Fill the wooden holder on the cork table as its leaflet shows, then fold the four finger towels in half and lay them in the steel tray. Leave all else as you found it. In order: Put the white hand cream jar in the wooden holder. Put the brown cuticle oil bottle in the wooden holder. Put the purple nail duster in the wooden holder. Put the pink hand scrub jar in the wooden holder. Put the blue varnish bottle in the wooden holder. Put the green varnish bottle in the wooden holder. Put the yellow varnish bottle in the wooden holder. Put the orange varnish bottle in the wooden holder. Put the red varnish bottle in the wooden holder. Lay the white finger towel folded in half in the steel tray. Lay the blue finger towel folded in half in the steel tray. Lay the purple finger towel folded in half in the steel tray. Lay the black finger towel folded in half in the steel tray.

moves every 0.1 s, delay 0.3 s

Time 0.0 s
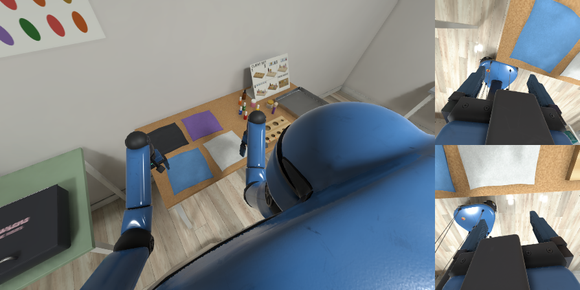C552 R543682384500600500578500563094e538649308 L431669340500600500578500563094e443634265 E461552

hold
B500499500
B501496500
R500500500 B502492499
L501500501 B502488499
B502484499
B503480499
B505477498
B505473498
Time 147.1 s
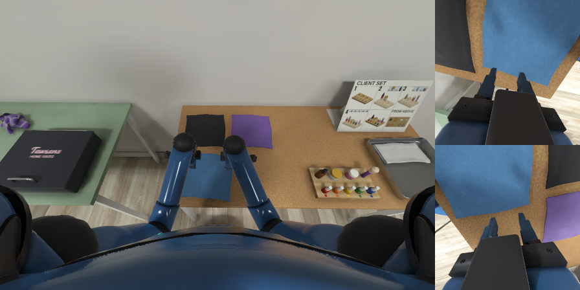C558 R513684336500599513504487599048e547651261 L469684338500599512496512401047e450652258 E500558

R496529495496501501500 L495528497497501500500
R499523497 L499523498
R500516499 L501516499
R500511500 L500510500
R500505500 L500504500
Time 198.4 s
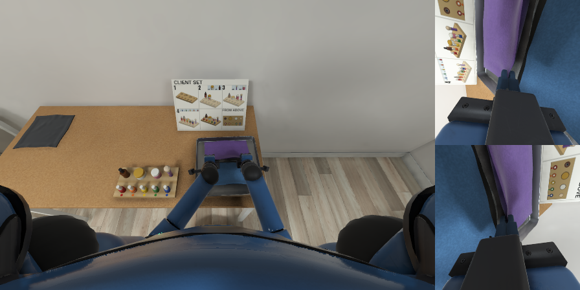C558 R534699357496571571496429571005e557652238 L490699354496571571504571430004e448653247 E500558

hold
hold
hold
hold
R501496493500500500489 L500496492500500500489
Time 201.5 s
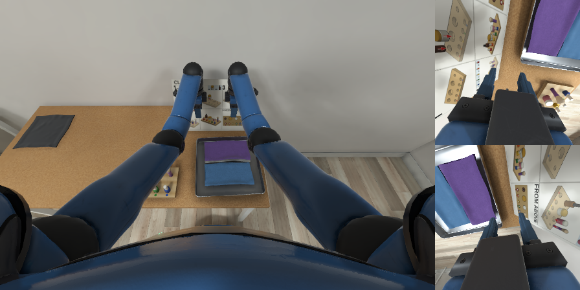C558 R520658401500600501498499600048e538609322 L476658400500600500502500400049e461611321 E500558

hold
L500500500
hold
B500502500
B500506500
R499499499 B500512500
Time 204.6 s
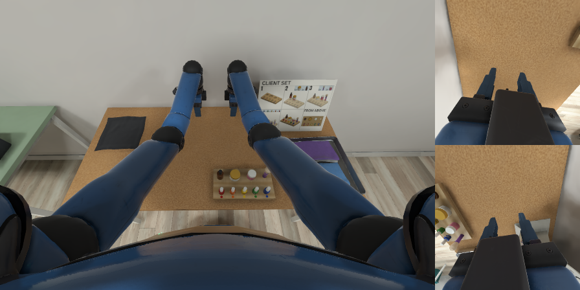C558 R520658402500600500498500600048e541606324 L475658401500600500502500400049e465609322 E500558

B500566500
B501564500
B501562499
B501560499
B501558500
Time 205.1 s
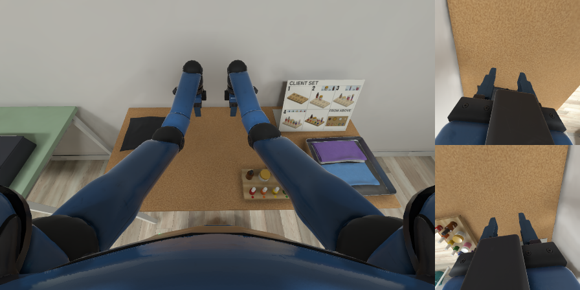C558 R520658402500600500498500600048e541606324 L475658401500600500502500400049e465609322 E500558

B501555500
B500552499
B501549499
B501545500
B501541500
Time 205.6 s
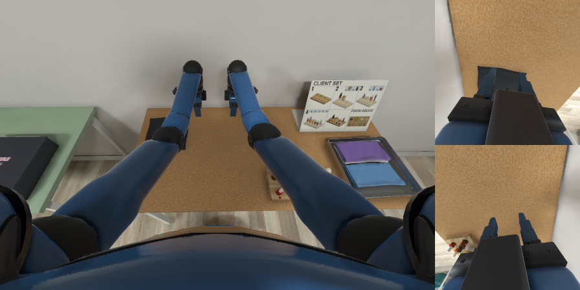C558 R520658402500600500498500600048e540606324 L475658401500600500502500400049e464609322 E500558

B500537499
B500534499
B500530500
B501525500
B500520500
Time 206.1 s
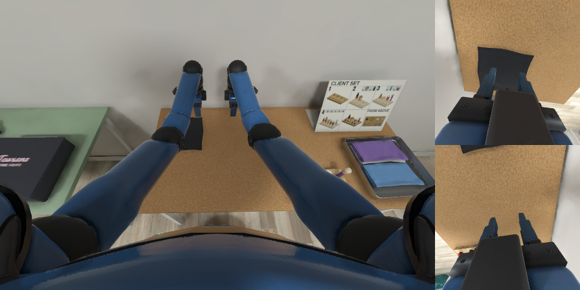C558 R520658402500600500498500600048e540606324 L476658401500600500502500400049e463609322 E500558

B500516500
B500512500
B501507500
hold
hold
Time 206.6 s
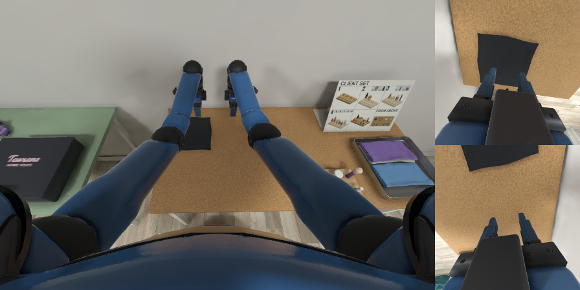C558 R520658402500600500498500600048e538606324 L476658401500600500502500400049e462609322 E500558

B499501500
B500503500
B500504500
B500504500
B500505500
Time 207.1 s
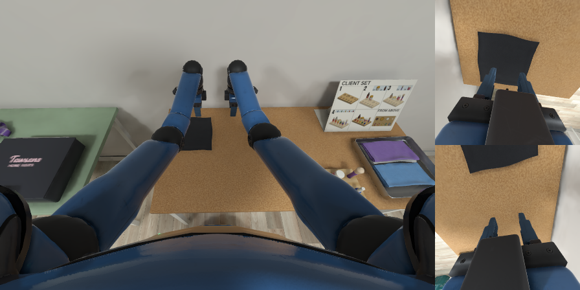C558 R519658402500600500498500600048e537606324 L475658401500600500502500400049e461609322 E500558

B500506500
B500506499
B500507499
B500508500
B500509500
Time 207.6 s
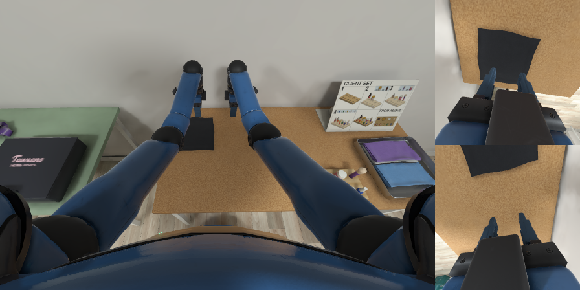C558 R520658402500600500498500600048e538606324 L475658401500600500502500400049e461609322 E500558

B500509500
B500510500
B500510500
B501510500
B500510500
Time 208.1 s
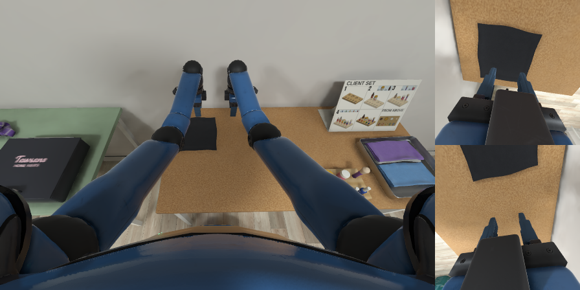C558 R520658402500600500498500600048e537606324 L475658401500600500502500400049e461609322 E500558

B500510500
B500511500
B500511500
B500510500
B500510500
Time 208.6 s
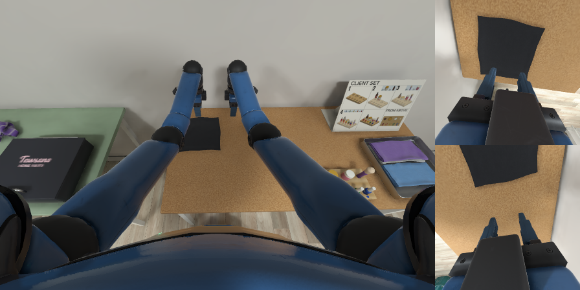C558 R520658402500600500498500600048e538606324 L475658401500600500502500400049e462609322 E500558

B500510500
B500510500
B501509500
B501509500
B500508500
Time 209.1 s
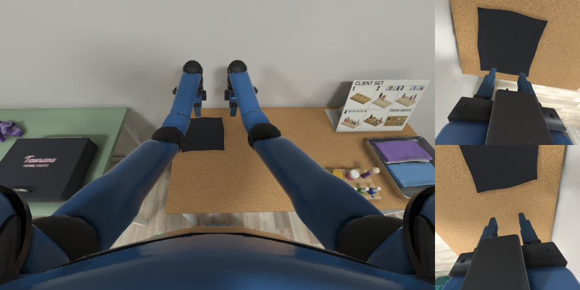C558 R520658402500600500498500600048e537606324 L475658401500600500502500400049e461609322 E500558

B500508500
B500507500
B500506500
B500505500
B500505500
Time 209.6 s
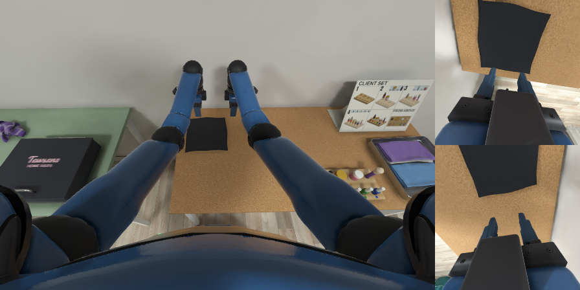C558 R520658402500600500498500600048e537606324 L475658401500600500502500400049e461609322 E500558

B500504500
B500503500
hold
hold
hold
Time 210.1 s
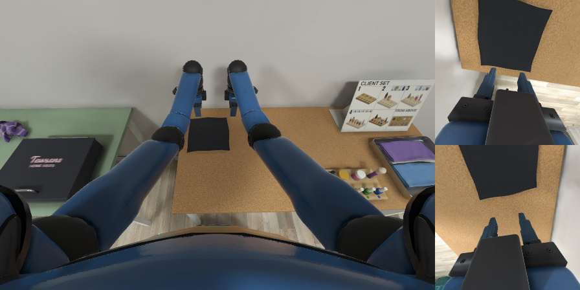C558 R520658402500600500498500600048e538606324 L475658401500600500502500400049e461609322 E500558

hold
hold
hold
hold
hold
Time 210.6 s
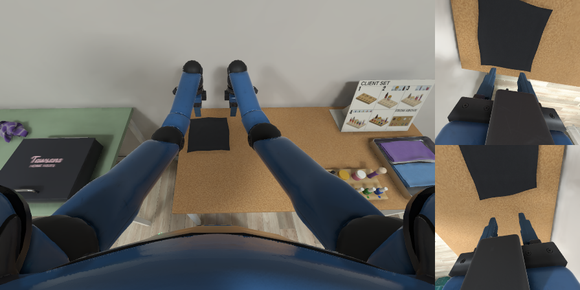C558 R519658402500600500498500600048e537606324 L475658401500600500502500400049e461609322 E500558

hold
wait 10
R500501500 L500501500
R500506500e500506500 L500506500e500506500
R500512500e500513500 L500512499e500513500
R500518499e500519500 L500518499e500519500
